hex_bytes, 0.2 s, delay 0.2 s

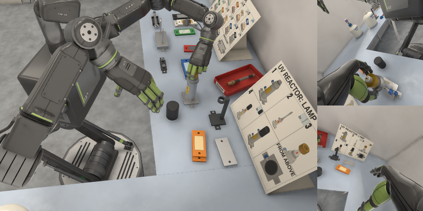R -56 521 441, 0 100 0, 97 0 -25, 96, tips 15 -12 123, 21 106 124, 4 106 125, -13 107 122, -28 104 102. L 152 765 791, -1 100 0, 43 0 90, 51, tips 15 -14 124, 24 -79 125, 6 -80 125, -10 -40 63, -21 -39 57. Base. Camera 937, 0 78 62, 100 0 0

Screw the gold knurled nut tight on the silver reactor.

8008008008008008000008008008008008008008008008008008008008008008008057FF80580A80A3CC79A80080080080080080080080080080180480F800800800800800800
